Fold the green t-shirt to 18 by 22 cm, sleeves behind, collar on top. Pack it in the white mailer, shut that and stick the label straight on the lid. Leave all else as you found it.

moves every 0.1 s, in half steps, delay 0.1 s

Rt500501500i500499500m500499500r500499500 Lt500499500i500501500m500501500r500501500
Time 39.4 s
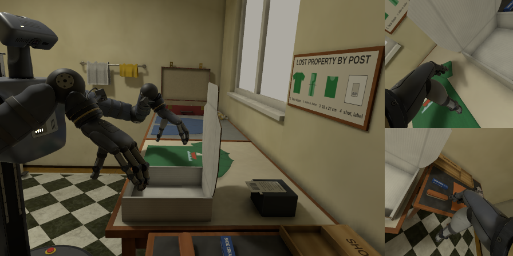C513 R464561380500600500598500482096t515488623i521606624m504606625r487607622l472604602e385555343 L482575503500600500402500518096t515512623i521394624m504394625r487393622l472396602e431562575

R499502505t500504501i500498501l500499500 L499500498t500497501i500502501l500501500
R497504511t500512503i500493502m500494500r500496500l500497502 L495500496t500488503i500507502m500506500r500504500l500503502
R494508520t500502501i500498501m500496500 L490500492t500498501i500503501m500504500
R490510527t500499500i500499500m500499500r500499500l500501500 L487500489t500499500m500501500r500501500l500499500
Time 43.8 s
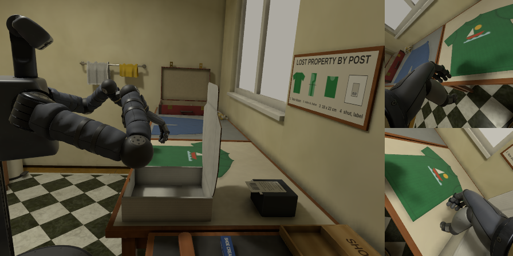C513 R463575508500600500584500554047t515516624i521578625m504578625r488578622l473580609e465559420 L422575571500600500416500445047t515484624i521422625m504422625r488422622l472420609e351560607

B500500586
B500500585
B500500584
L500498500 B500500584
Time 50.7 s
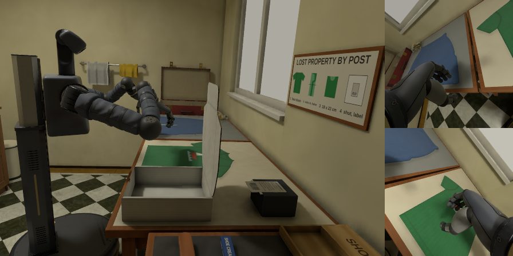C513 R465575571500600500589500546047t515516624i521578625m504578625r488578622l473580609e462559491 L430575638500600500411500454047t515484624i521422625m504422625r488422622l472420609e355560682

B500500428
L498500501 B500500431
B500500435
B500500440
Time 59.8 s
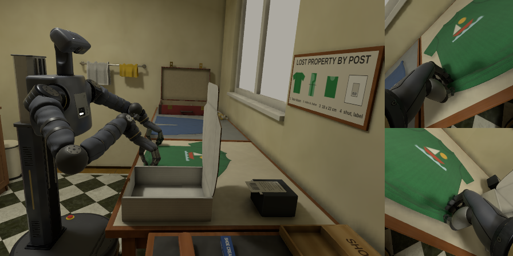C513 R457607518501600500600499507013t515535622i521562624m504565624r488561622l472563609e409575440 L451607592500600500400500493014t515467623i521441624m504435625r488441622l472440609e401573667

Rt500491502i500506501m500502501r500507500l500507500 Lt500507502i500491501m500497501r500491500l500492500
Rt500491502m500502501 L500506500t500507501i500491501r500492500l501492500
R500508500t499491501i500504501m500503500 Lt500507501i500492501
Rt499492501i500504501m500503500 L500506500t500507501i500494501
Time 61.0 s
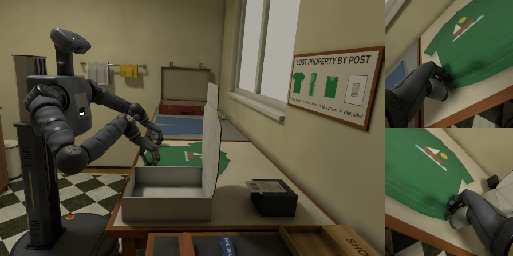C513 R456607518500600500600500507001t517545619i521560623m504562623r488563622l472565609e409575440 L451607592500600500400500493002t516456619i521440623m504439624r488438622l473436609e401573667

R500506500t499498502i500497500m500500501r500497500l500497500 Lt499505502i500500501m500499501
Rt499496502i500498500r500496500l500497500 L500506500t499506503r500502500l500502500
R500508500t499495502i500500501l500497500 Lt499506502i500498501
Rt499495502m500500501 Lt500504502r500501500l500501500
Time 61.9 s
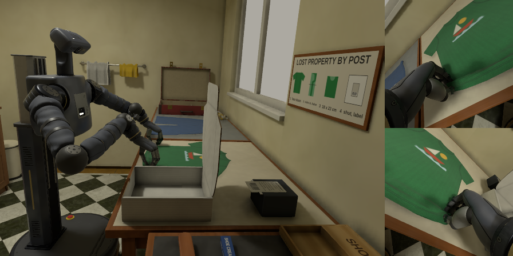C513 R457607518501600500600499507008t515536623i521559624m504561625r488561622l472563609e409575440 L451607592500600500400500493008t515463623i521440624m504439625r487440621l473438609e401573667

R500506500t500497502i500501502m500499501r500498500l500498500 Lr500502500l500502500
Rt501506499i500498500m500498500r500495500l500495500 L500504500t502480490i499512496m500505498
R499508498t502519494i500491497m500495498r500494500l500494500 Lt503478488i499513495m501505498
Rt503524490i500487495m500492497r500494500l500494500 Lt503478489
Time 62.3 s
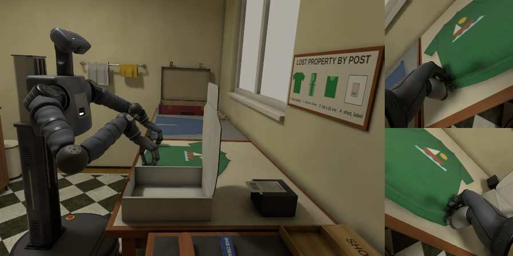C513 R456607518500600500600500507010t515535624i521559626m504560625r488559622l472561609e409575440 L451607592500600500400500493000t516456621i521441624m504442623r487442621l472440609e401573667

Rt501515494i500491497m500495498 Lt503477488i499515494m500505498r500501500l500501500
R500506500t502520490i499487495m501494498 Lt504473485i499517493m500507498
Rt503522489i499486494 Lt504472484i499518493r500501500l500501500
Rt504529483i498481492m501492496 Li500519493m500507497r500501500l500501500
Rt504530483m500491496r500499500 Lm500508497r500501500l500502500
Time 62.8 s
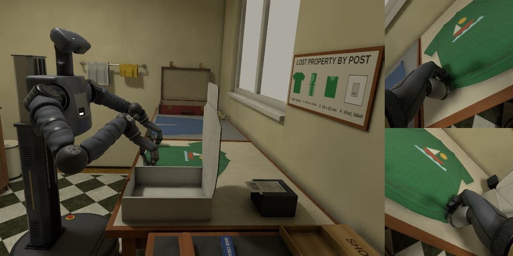C513 R456607518500600500600500507000t516543622i521558625m505556624r488554622l472556609e409575440 L451607592500600500400500493000t515455621i520440624m504443624r487444621l472442609e401573667

R500508500t505531482i499479491l500499500 Lt504471484r500502500
Rm500491496 Lt504471483i498520492m501508497
Rr500499500 Ll500501500
Rm501491496l501498500 Lm501509496r500501500
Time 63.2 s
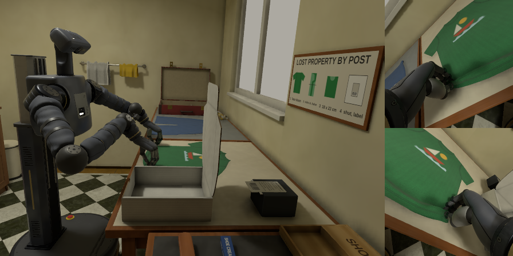C513 R456607518501600500600499507000t516548620i528555625m504555624r488553622l472555609e409575440 L451607592500600500400500493000t516454621i524441625m504444624r487446621l472443609e401573667

Rt504526484i491483492r500498500 Lt504471483l500501500
Ri491484493m501490496 Li495519492
Ri492483492 Lr500501500
Ri494480491 Li496520491l500501500
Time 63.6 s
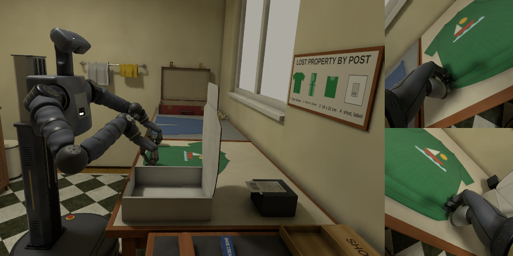C513 R456607518501600500600499507000t515549620i525556625m504556625r488551622l473553609e409576440 L451607592500600500400500493000t516454621i523442625m505444624r487446621l472444609e401573667

Rt506526485 L501506502i499521491
hold
Rm501488494l500499500
Rt505526484r500499500
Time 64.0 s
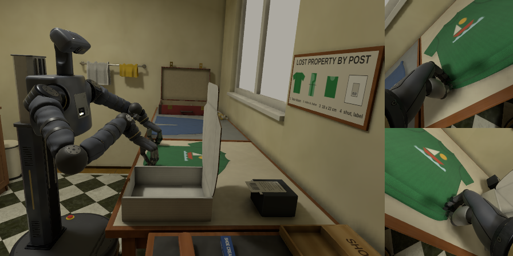C513 R456607518501600500600499507000t514550620i526555625m503557625r488551622l473552609e409575440 L451607592500600500400500493000t513454621i517440625m504444624r487447621l472445609e401573667

R500506500 L501502502
R500502500 L503498501500498500500
R503494501500498500500 L504492502502498499500
R503486501 L504482502
R504478500501500497500 L504476500501500497500
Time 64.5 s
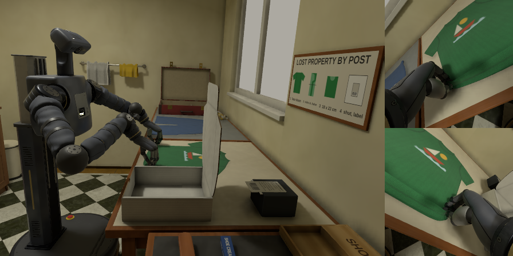C513 R457606518500600500600500507000t514550620i526555625m503557625r488550622l473552609e409575440 L451606592501600500400501493000t513454621i517440625m504443624r487447621l472445609e402573666

R505472501500500496500 L504472500
R505472501 L505472501501500497500
R505472501499500498500 L505472501501500497500
R504474500501500497500 L504474500501500497500
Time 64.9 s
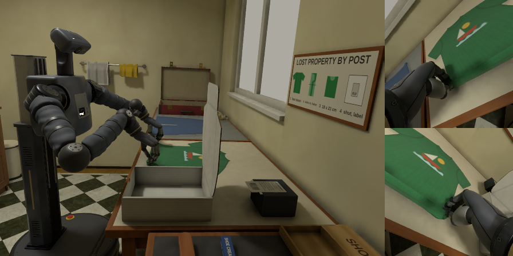C513 R458601518502600500600498508000t514550620i526555625m503557625r488550622l473552609e411573440 L452601592502600500400502493000t513454621i517440625m504443624r487447621l472445609e404572666

R503476501501500497500 L504476500501500497500
R504482500 L504482500
R503488501499500498500 L503488501
R502494499 L503492501
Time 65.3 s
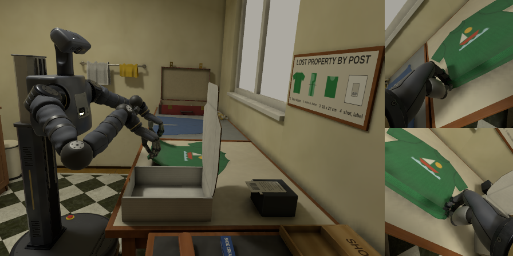C513 R459596518504600500600496508000t514550620i526555625m503557625r488550622l473552609e413572441 L453596592504600501400504493000t513454621i517440625m504443624r487447621l472445609e405570666

L500496500501500497500
hold
R500500500
hold
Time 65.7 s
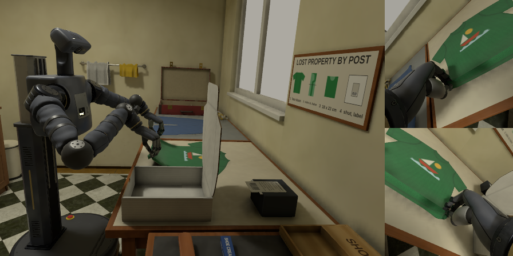C513 R459595518505600500600495508000t514550620i526555625m503557625r488550622l473552609e413571441 L454595592505600501400505493000t513454621i517440625m504443624r487447621l472445609e406570665

hold
hold
hold
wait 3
R502492499 L503494501
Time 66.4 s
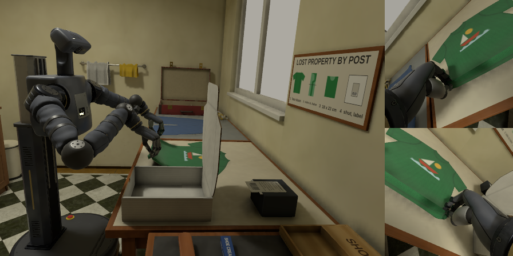C513 R459595518505600500600495508000t514550620i526555625m503557625r488550622l473552609e413571441 L454595592505600501400505493000t513454621i517440625m504443624r487447621l472445609e406570665

R504484500 L505486501
R508476502 L510476501
R513468502 L513468502
R515460502502500499500 L515462502
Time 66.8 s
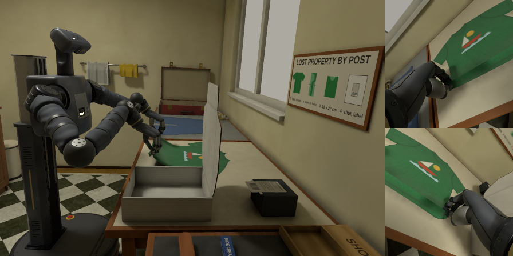C513 R460591518505600500600495508000t514550620i526555625m503557625r488550622l473552609e414570442 L455591593505600501400505493000t513454621i517440625m504443624r487447621l472445609e407569665

R515456502501500497500 L515456502499500498500
R515454502 L514454501
R514452501501502497500e519472508 L515454502e519474496
R511452503 L513454502499500498500
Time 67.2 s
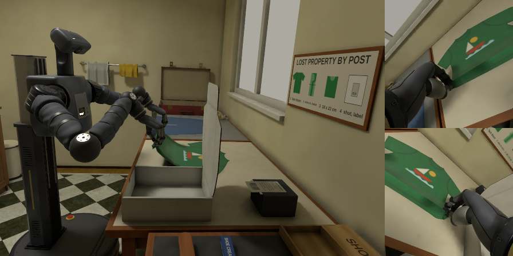C513 R464580519506600500600494507000t514550620i526555625m503557625r488550622l473552609e419565444 L459580593506600501400506493000t513454621i517440625m504443624r487447621l472445609e412563664

R510454501501500497500 L508454502
R507454500 L505454501501500497500e515468498
R505452501501500497500 L505454501501500497500e512454504
R501452502 L504452502501498497500e510448508
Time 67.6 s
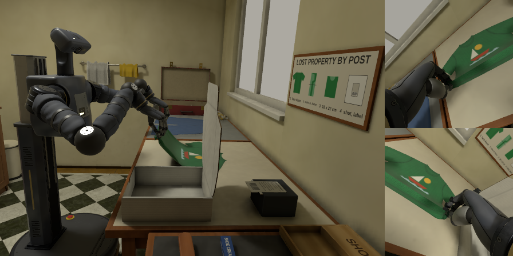C513 R466571519508600501599492507000t514550620i526555625m503557625r488550622l473552609e422561445 L461571593508600501401508493000t513454621i517440625m504443624r487447621l472445609e414559663

R498452501501500497500e513462502 L501452502500500496500e506448506
R500452500500500496500e510448494 L498452501500500496500e503450505
R500452500500500496500e506444491 L498452501e503452505
R498452501500500496500e505444492 L499452503500500496500e497448507
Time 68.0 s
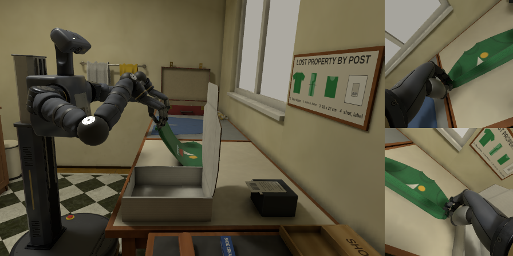C513 R466561520510599501599490507000t514550620i526555625m503557625r488550622l473552609e424552446 L461561594510599501401510493000t513454621i517440625m504443624r487447621l472445609e416548665

R498450501501500495500e501446495 L499450503501500495500e500450507
R498450501501500495500e501446497 L498450501501500495500e503460501
R498452501501500495500e503452498 L498452501500500496500e498462501
R498452501501500495500e499456498 L498452501499500494500e493458504
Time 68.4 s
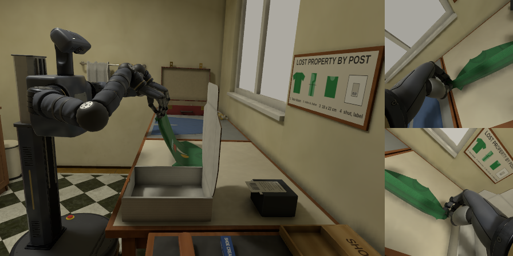C513 R466550520514599501599486507000t514550620i526555625m503557625r488550622l473552609e425541444 L461550594514599501401514493000t513454621i517440625m504443624r487447621l472445609e416538665

R498452501501500495500e497454499 L499450503500500493500e496462500
R498452501500500493500e498460501 L499452503501500495500e494462501
R498452501500500493500e500468504 L498452501501500495500e493460500
R498452501500500493500e498464504 L497452502500500493500e493466500
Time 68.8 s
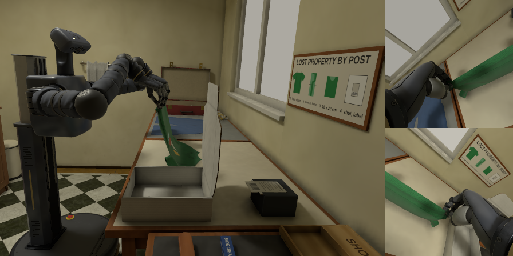C513 R466539520519598502598481507000t514550620i526555625m503557625r488550622l473552609e425531444 L461540594518598501402518493000t513454621i517440625m504443624r487447621l472445609e415529666

R497452502500500493500e492456498 L494454501500500493500e496472498
R489454502500500493500e492460498 L489454502500500493500e492468498
R484456500500500493500e494470501 L486456499500500493500e487462501
R479456501500500493500e489466497 L481456500500500493500e486466504
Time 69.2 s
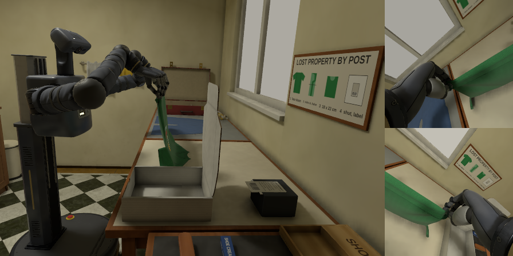C513 R465529520524597502597476506000t514550620i526555625m503557625r488550622l473552609e423523444 L460529595523597501403523493000t513454621i517440625m504443624r487447621l472445609e413522666

R477456500500500493500e482458494 L478456502501500490500e483466503
R474456499501500490500e482460494 L475456501501500490500e477460505
R474456499501500490500e481462495 L474456499500500493500e474458504
R476456498500500493500e478458495 L474454499500500493500e475460501
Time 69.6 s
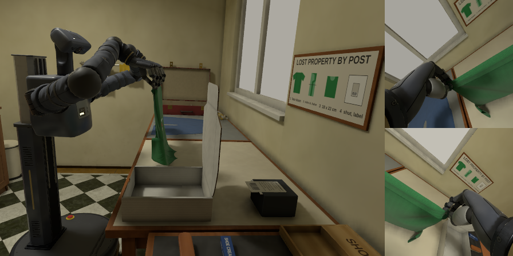C513 R460520521531595502595469506000t514550620i526555625m503557625r488550622l473552609e420515444 L455520595530595502405530493000t513454621i517440625m504443624r487447621l472445609e409513666

R478454499500500493500e482464497 L478454499502500492500e481468500
R484454500500500493500e488472503 L482454501502500492500e487472498
R487454501500500493500e490476503 L487456501500500493500e485472498
R488454500500500493500e484470500 L488454500500500493500e480468498
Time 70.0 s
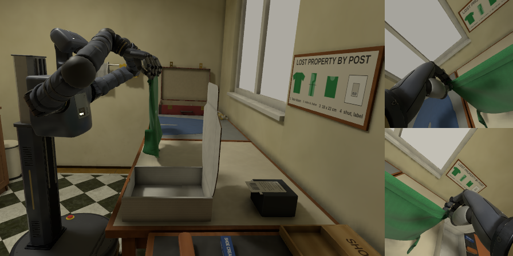C513 R456510520536593502593464506000t514550620i526555625m503557625r488550622l473552609e417507443 L451510595536593503407536493000t513454621i517440625m504443624r487447621l472445609e405506666

R488454500500500493500e477464497 L488454500500500493500e484472496
R490456499500500493500e481470500 L490456499500500493500e490480495
R493464500501500495500e489480502 L493464500500500496500e494484494
R496474500 L496474500500500496500e492486495
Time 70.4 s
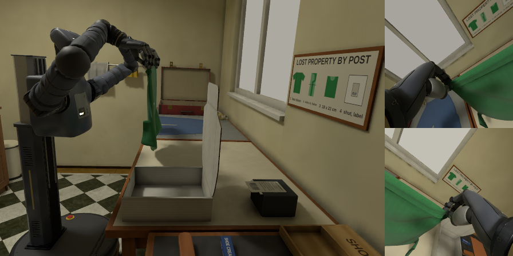C513 R454500520541591503591459506000t514550620i526555625m503557625r488550622l473552609e413500444 L449500595540591503409540493000t513454621i517440625m504443624r487447621l472445609e401500665

R498480501501500497500 L498482501e490488499
R498490501 L498490501e493492500
hold
hold
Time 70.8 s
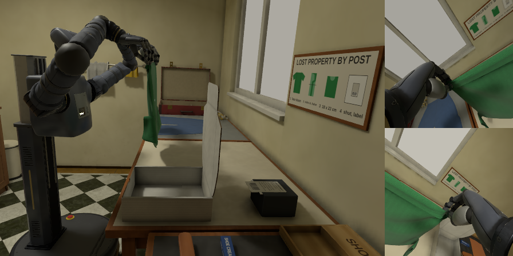C513 R453496521542591503590458506000t514550620i526555625m503557625r488550622l473552609e412498444 L448497595542591503409542493000t513454621i517440625m504443624r487447621l472445609e400498665

hold
hold
hold
hold
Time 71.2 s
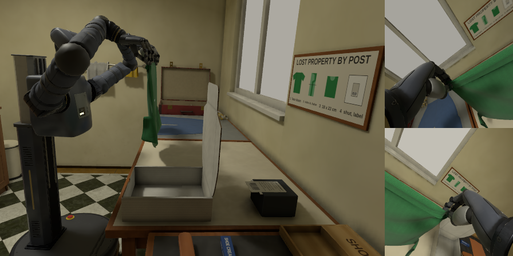C513 R453497521542591503590458506000t514550620i526555625m503557625r488550622l473552609e412498444 L448497595542591503409542493000t513454621i517440625m504443624r487447621l472445609e400498665

hold
hold
hold
hold
hold
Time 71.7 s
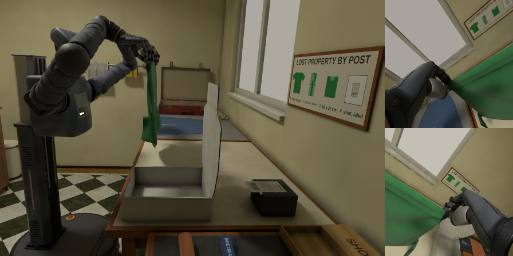C513 R453497521542591503591458506000t514550620i526555625m503557625r488550622l473552609e412498444 L448497595542591503409542493000t513454621i517440625m504443624r487447621l472445609e400498665

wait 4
R500506500 L500506500
R502514499499500503500 L502512499501500502500
R504522500 L503522498500500504500
R507528500499500505500 L506530499500500504500
R510532501500498507500 L509532499499500505500
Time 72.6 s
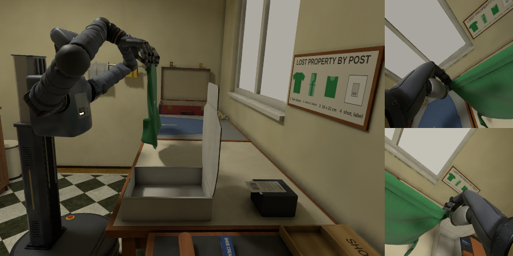C513 R454500521541591503591459506000t514550620i526555625m503557625r488550622l473552609e413499444 L449499595540592503409540493000t513454621i517440625m504443624r487447621l472445609e400499665

R513534502500498507500 L512532500499500505500
R515532502499500505500 L514532501500500507500
R519526500499500505500 L519528500
R524522502500500504500 L525522503500500504500
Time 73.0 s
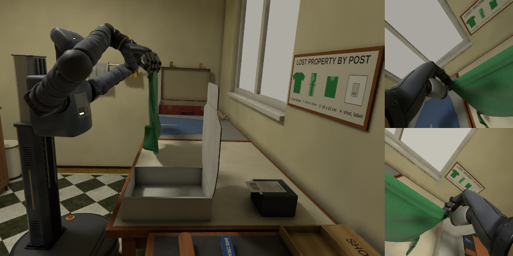C513 R456507521536593503593464507000t514550620i526555625m503557625r488550622l473552609e415503443 L451507595536593503407536493000t514454621i517440625m504443624r487447621l472445609e402502666

R532520502500500504500 L530518503500500504500
R537518503500500504500 L537516503499500505500
R539516502500500504500 L542516503499500505500
R540516504499500505500 L542518503500500504500e508506498
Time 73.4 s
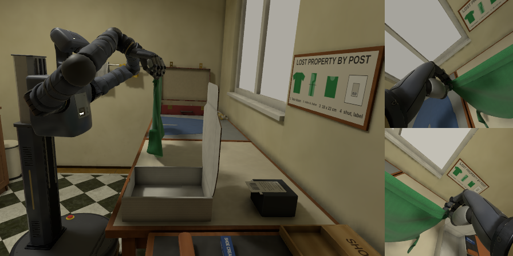C513 R463511521533595503594467507000t514550620i526555625m503557625r488550622l473552609e417506444 L457511595533595502406533493000t514454621i517440625m504443624r487447621l472445609e404505666

R539518502 L537518503499500503500
R534520503499500503500 L534518503499500503500
R532522502500500504500 L532522502500500504500
R532524502500500504500 L529524501500500504500
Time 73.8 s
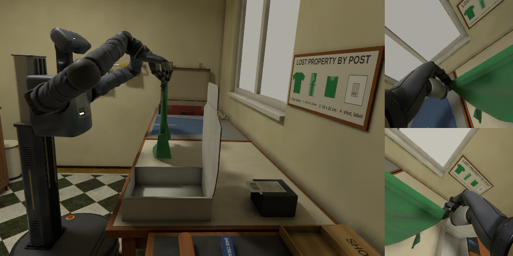C513 R471515522529596502595471507000t514550620i526555625m503557625r488550622l473552609e420509446 L466515596529596502405529493000t514454621i517440625m504443624r487447621l472445609e406507665

R529526501e505508504 L530526503
R525526503499500503500 L527526502499500503500
R524526502500500504500 L525528503
R527530502500500504500 L527528502499500503500
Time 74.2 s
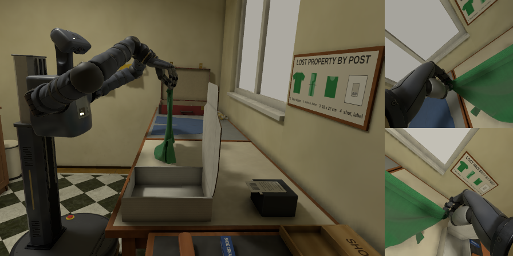C513 R478521522526596502596474507000t514550620i526555625m503557625r488550622l473552609e421511447 L472521596526596502404526493000t514454621i517440625m504443624r487447621l472445609e409510665

R529530501 L527530502500500504500
R526530501499500503500 L526530501500500504500
R524530502499500503500 L524530502499500503500
R524530502499500503500 L524530502499500503500
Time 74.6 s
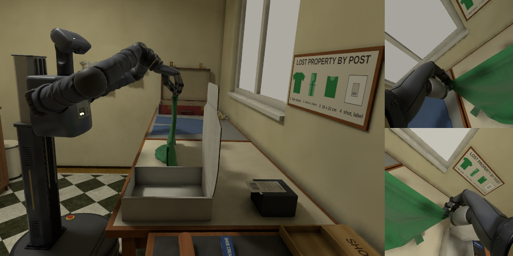C513 R484529523523597501597477507000t514550620i526555625m503557625r488550622l473552609e424516448 L479528597523597502403523493000t514454621i517440625m504443624r487447621l472445609e412513664

R525530503500500504500 L525530503499500503500
R527528502 L527528502499500503500
R527528502499500503500 L527528502499500503500e507506496
R526528501499500503500 L527528502499500503500
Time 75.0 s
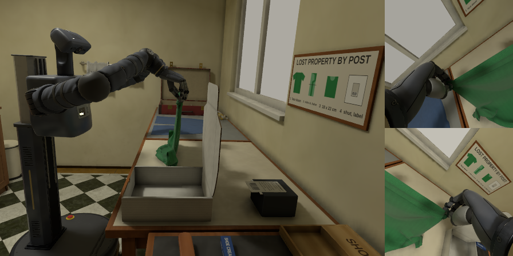C513 R489534523521598502598479507000t514550620i526555625m503557625r488550622l473552609e426518449 L484534597521598502402521493000t514454621i517440625m504443624r487447621l472445609e413516664

R526530501499500503500 L525528503499500503500
R527530502499500503500 L527530502500500504500
R527528502500500504500 L527530502
R527528502 L526528501499498503500
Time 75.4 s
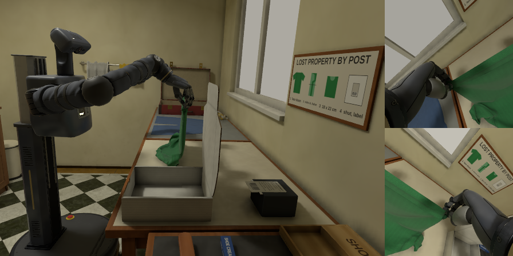C513 R495541524518598501598482508000t514550620i526555625m503557625r488550622l473552609e428521451 L490541598518598501402518493000t514454621i517440625m504443624r487447621l472445609e415518662

R524528502501500502500e507510508 L524528502499498503500
R524528502499500503500e506504510 L527528502499500503500
R526530501 L527530502
R525528503501500502500 L525530503499500503500
